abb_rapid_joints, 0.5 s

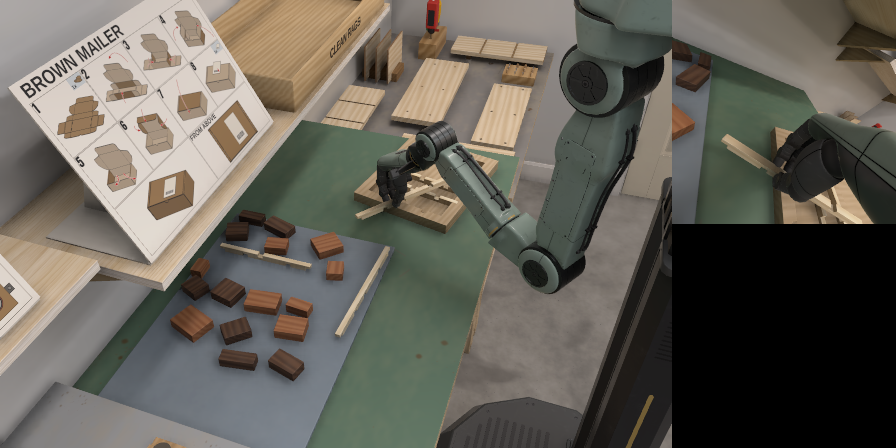R joints 30 -3 120 -6 -79 9, 486 -239 70, 2 -2 -100, 77 -64 2, 6, tips 19 44 149, 31 68 150, 8 70 150, -13 51 67. Torso joints 668. Base. Camera 122 996 1050, 30 -71 -64, -93 -36 -3
MoveAbsJ [30.2,-2.5,119.7,-6.1,-79.3,8.8], vmax, fine, tool0;
g_MoveTo 6.2;
Set_thumb [18.9,43.6,148.6];
Set_index [30.7,68.2,150.2];
Set_middle [7.9,69.6,149.6];
Set_ring [-13.3,51.3,67.1];
Set_torso [667.9];
Set_base [0.0,0.0,0.0];

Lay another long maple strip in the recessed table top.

MoveAbsJ [53.0,-0.3,117.0,17.5,-81.6,-27.0], vmax, fine, tool0;
g_MoveTo 0.0;
Set_thumb [22.4,66.9,140.0];
Set_index [29.0,55.8,145.3];
Set_middle [7.4,59.7,145.0];
Set_ring [-13.3,50.5,67.7];
